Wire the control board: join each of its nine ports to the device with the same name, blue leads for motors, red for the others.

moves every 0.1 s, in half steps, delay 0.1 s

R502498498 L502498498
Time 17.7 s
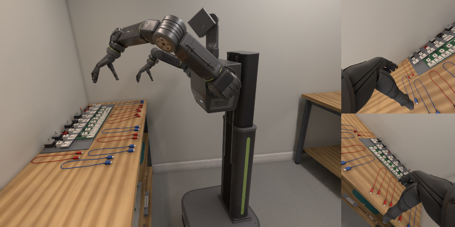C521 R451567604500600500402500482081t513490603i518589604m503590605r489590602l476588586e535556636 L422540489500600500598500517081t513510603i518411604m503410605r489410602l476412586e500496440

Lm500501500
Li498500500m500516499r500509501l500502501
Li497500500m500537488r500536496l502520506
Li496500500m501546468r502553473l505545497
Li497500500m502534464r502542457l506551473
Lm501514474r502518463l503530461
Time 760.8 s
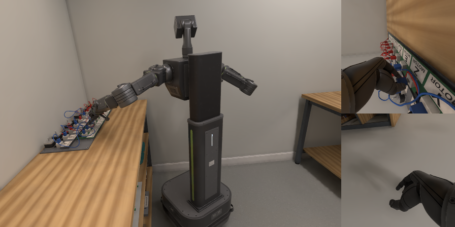C521 R586596700515568572406488531017t513519604i513560605m505536562r492534555l482533550e630589598 L365616549428570499504503400005t514474605i513450606m506464557r492466551l482467546e445560476

hold
Lt506469486i506528485m500500498r500500498l500499498
hold
hold
L498502500t505471488i505526487m500499499r500499499l500499499
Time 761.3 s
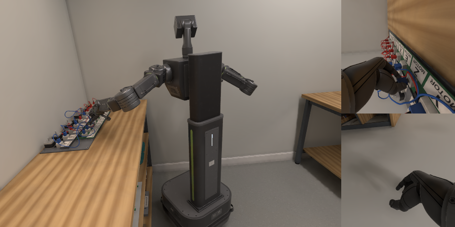C521 R586596700515568572406488531017t513519604i513560605m505536562r492534555l482533550e630589598 L366616549428570498507504400005t515474605i513450606m506463554r492466548l482466544e446563476

L498500500t505475490i504522490
L500498500t505478492i503519492
L500496500t505481493i503517493r499499499
L500496500t504483495
Lt496484495i495516494
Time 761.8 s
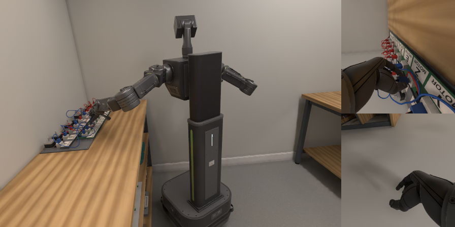C521 R586596700515568572406488531017t513519604i513560605m505536562r492534555l482533550e630589598 L366615549428570498507504400005t518474605i521450606m506462553r492465547l482465543e446562476

L500496500i499515494r500499500
Lt496488497i500511497
Lt498492498i500508498l500500501
Lm500500502r500501502l501501501
Ll501501502
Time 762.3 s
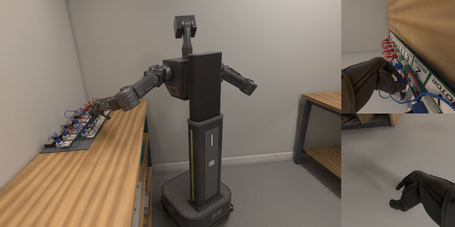C521 R586596700515568572406488531017t513519604i513560605m505536562r492534555l482533550e630589598 L366615549428570498507504400006t513474605i514448607m506462553r491464547l481465543e446562476

Lt501492498m500501502r500501502
hold
hold
hold
L500500500511496494500m499500501r500500501l500500501
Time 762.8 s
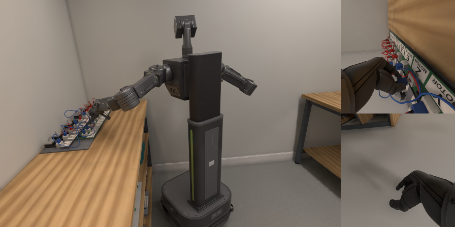C521 R586596700515568572406488531017t513519604i513560605m505536562r492534555l482533550e630589598 L366615549428570498507504400006t513474605i514448607m506463555r492465550l482466545e446562476

L498500498518494489500
L498500498518494489500m500500501
hold
hold
L500500500
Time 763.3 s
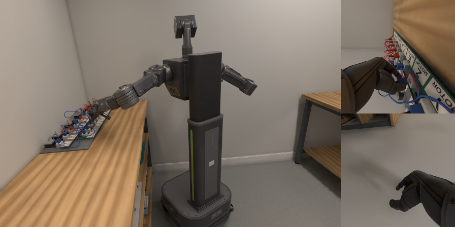C521 R586596700515568572406488531017t513519604i513560605m505536562r492534555l482533550e630589598 L366615549432573502510512401006t513474605i514448607m505463556r492465551l482466546e446559476

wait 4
L500502498
hold
Lt502492498i500508497
L500502500
L500504502
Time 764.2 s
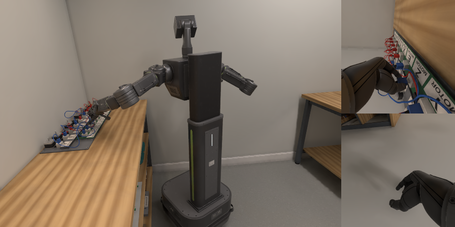C521 R586596700515568572406488531017t513519604i513560605m505536562r492534555l482533550e630589598 L366616548432574502510512401006t514475605i513448606m506463557r492465551l482466546e446559476

L500504502500504500500
L500504500502506500500
L500504500502502500500
L500504500502498500500t501491498i502509498
L500504500500492500500t501490497i502510497m500500499r500500499l500500499
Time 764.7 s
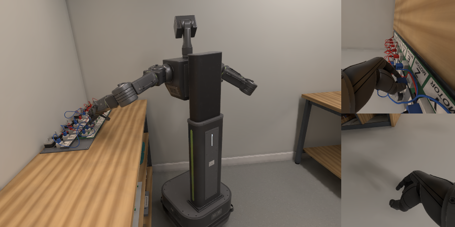C521 R586596700515568572406488531017t513519604i513560605m505536562r492534555l482533550e630589598 L366616548432573504509513401006t514474605i513448606m506463557r492465551l482466546e445558476

L500504502498492500500i502512496
L498504502t502489497i502513496m500500498r500499498l500500498
L498504502500500498500t502487497i502513496l500499498
L498504500t502486496i502514496m500499498r500499498
hold
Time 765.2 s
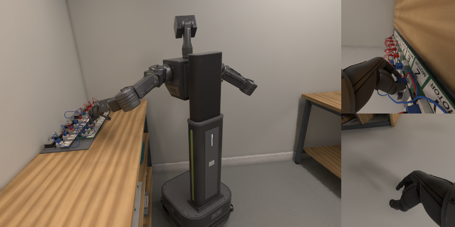C521 R586596700515568572406488531017t513519604i513560605m505536562r492534555l482533550e630589598 L366616548432574501512513402006t513474605i513449606m506463555r492464549l481465544e446561476

Lt502487496m500499498
Li502514495r500500499
hold
hold
hold
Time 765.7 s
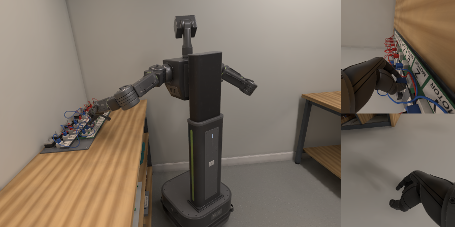C521 R586596700515568572406488531017t513519604i513560605m505536562r492534555l482533550e630589598 L366616548432574502511513401006t513474605i513449606m506462553r492464547l481465543e446561476

Lt503478492i504522491m500501501r500500501
L498504500t505468485i507532483
L498506500t506464481i508535479m500500501
Lr500500499
L498508500498502500500m500499499
L498508500
L496510499
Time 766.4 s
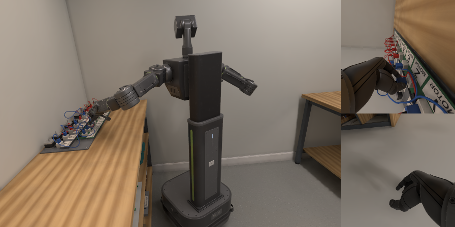C521 R586596700515568572406488531017t513519604i513560605m505536562r492534555l482533550e630589598 L366617548432574502511513401005t513473605i513449606m506462553r492464547l481465543e445560476

L496510499
hold
hold
L496510499496504499500e491492503
L496508499492506499500e485480504
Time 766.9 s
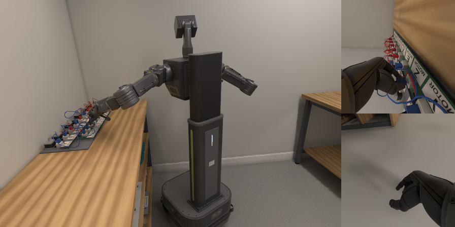C521 R587596700515568572406488531017t513519604i513560605m505536562r492534555l482533550e630589598 L366617548432573502510512401005t513472604i513449606m506462552r492464547l481465543e445560476

L496508497488510498500e477460506
L496510497488510498500e472456510
L496510497490506498500e487482504
L496510499494496499500e506528501
L496510499496490499500e521558497
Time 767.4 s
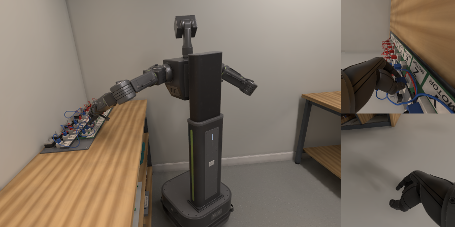C521 R587596700515568572406488531017t513519604i513560605m505536562r492534555l482533550e630589598 L366617548432574502505507400004t513472604i513449606m506462552r492464547l481465543e442554477

L496510499498486500500
L496510499498492498500
L496510499500500498500
hold
L496510497500504498500
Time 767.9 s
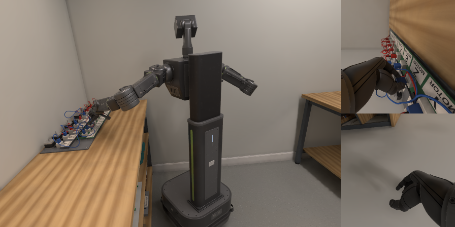C521 R587596700515568572406488531017t513519604i513560605m505536562r492534555l482533550e630589598 L366617549432574498509506401004t513472604i513449606m506462552r492464547l481465543e444561476

hold
hold
hold
hold
L494512497502500498500
L492514497504500499500t507467482
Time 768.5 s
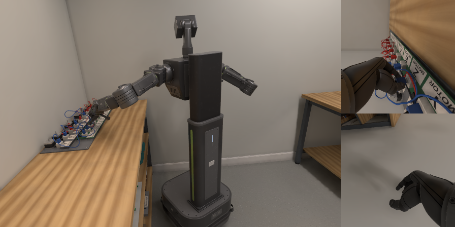C521 R587596700515568572406488531017t513519604i513560605m505536562r492534555l482533550e630589598 L366617549433574499508506400004t513472604i513448606m506462552r492464547l481465543e444559476

L492516497506498499500
L492518497
L492518497504498499500
L492520497502502498500
hold
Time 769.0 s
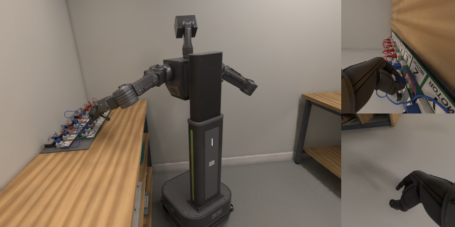C521 R587596700515568572406488531017t513519604i513560605m505536562r492534555l482533550e630589598 L366617548432574501508509401004t512472604i513448606m506462552r492464547l481465543e444559476

L492518497
hold
hold
L494518497t510468484
hold
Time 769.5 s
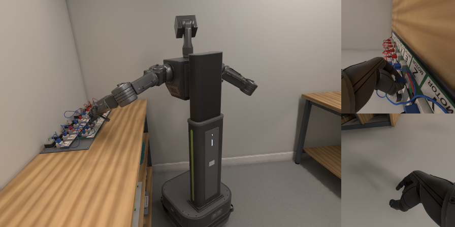C521 R587596700515568572406488531017t513519604i513560605m505536562r492534555l482533550e630589598 L365618548432573503507510401004t511471604i513448606m506462552r492464547l481465543e443557477

Lt506467483
hold
hold
hold
hold
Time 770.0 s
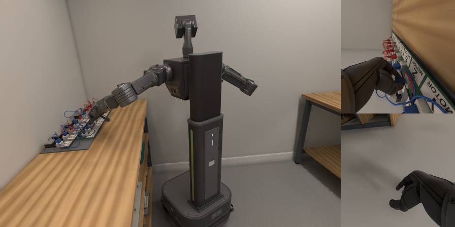C521 R587596700515568572406488531017t513519604i513560605m505536562r492534555l482533550e630589598 L365618549432573503507511401003t508470603i513447606m506462552r492464547l481465543e443558477

hold
L493516495498498498500
L495516495498496498500
L495518495498494500500t510469484
L495518495
L495520495498496498500
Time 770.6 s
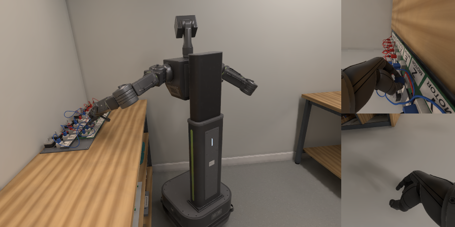C521 R587596700515568572406488531017t513519604i513560605m505536562r492534555l482533550e630589598 L365618548432573502509510401003t508470603i513446606m506462552r492464547l481465543e444560476

L495520493
L495522493t509469484
hold
hold
hold
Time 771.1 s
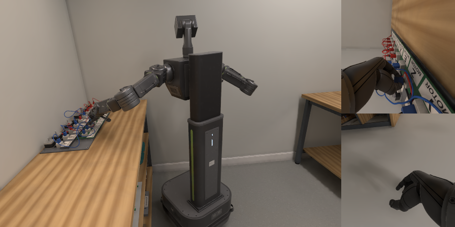C521 R587596700515568572406488531017t513519604i513560605m505536562r492534555l482533550e630589598 L366619548432573501510510401002t505468602i512445606m506462552r492464547l481465543e445562476

hold
Lt517472485i508539478
hold
hold
L493518495t516472485
hold
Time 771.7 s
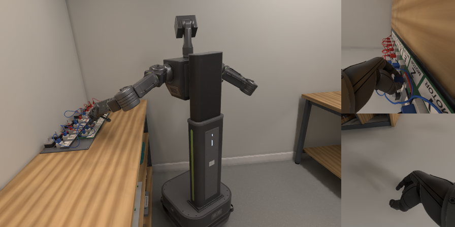C521 R587596700515568572406488531017t513519604i513560605m505536562r492534555l482533550e630589598 L366619548432573501510510401002t507468603i513445607m506462552r492464547l481465543e445562476

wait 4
L495518493502500498500
L495518493506498499500
L495518491510498500500
L495518491511498498500
L495518491511500498500
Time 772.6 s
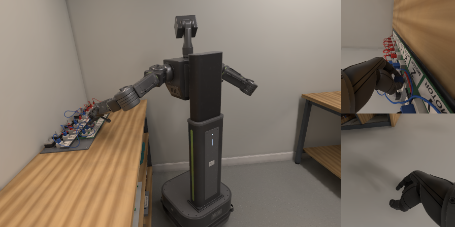C521 R587596700515568572406488531017t513519604i513560605m505536562r492534555l482533550e630589598 L366619548432573503510514401002t508468603i513445607m506462552r492464547l481465543e446562476

L495518491511500498500
hold
hold
hold
hold
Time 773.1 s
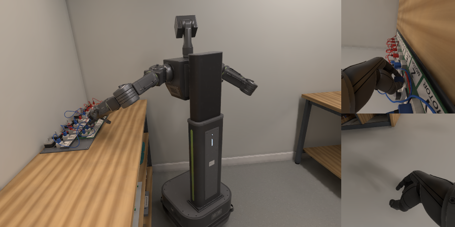C521 R587596700515568572406488531017t513519604i513560605m505536562r492534555l482533550e630589598 L366619547431572508510520403002t509468603i513445607m506462552r492464547l481465543e445559476

hold
L492516497t510478490i505531486
L494514497t504492497i502512497
L494510497t500501500i500499500
L494506497496498497500
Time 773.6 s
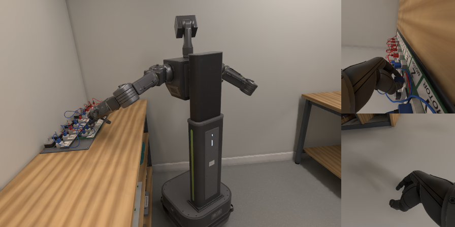C521 R587596700515568572406488531017t513519604i513560605m505536562r492534555l482533550e630589598 L366619547431572508510521403002t508468603i513444607m506462552r492464547l481465543e445558476

L495486505484496501500t501503500i500500499
L500464512471492505500t501503500i500500499
L502454514464486508500t501506500i500497499m500501501r500501501l500500501e531594511
L502456512468482507500t502509501m500501505r500502503l500500502e515578517
L499470508479484505500t503507502i500499500m500502506r500501505l501502504
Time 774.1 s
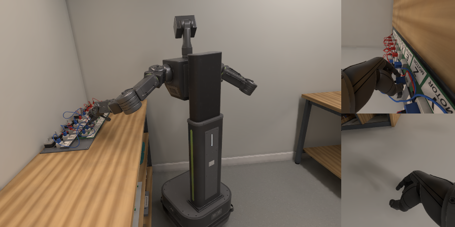C521 R586595700515568572406488531017t513519604i513560605m505536562r492534555l482533550e630589598 L365615548430571494514506401010t509474603i513440606m506462553r492465548l481465544e449571477

L499482504489488502500m500501506r500501504l500501502
Li500502500m499500505l501501504
L500496500r500500502
Lr500500502l501501502
Lm500500501l500500501
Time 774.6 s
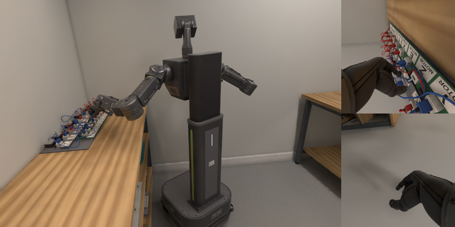C521 R586596700515568572406488531017t513519604i513560605m505536562r492534555l482533550e630589598 L365612549430570485521500402015t512480605i513440606m505464561r492466553l482467548e449574478

Lr500500502l500500501
Ll500500501
L498500500501504496500
L494500497502510486500
L490500496504518478500
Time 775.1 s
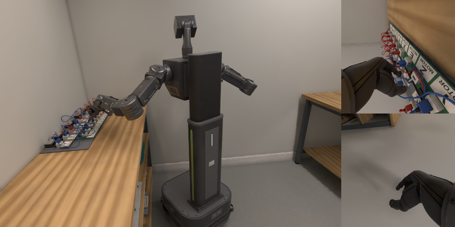C521 R586596700515568572406488531017t513519604i513560605m505536562r492534555l482533550e630589598 L365612549430570486520500402015t512480605i513441606m505464562r492466555l482467550e449574478

L486500498507522473500e458420497
L484500497507522471500e457430505
L482498497509522469500e460454511
L482498497509522469500
L482498499509524469500
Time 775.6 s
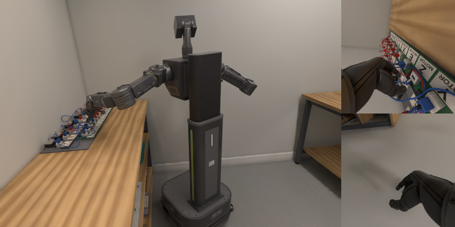C521 R586596700515568572406488531017t513519604i513560605m505536562r492534555l482533550e630589598 L363612548444583498506501400015t512480605i513441606m505464562r492466555l482467550e442561478

L484498499509524469500
L484498499510526467500
L484500499510524467500
L484500499510524467500
L484500499509524469500
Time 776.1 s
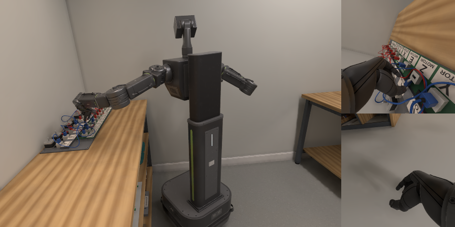C521 R586596700515568572406488531017t513519604i513560605m505536562r492534555l482533550e630589598 L360613548464593511490508401015t512480605i513441606m505464562r492466555l482467550e434562483

L484500499509524469500
L486500500509522473500
L488498498506518477500
L490498498505514483500
hold
